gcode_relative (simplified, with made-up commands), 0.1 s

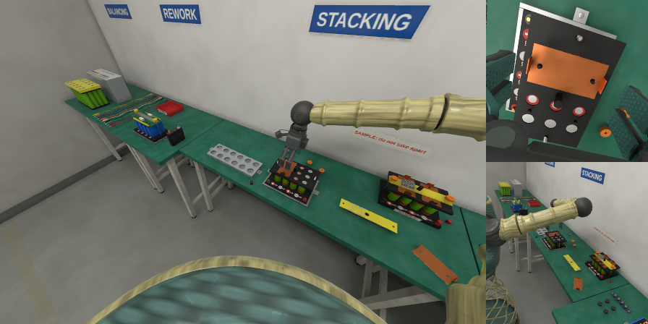R 699 -108 130, 0 1 -100, 91 -41 0, 112. Camera 131 13 644, 70 12 -70, 17 -99 0

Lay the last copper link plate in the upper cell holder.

G91 G1 X0.0 Y-0.1 Z1.7
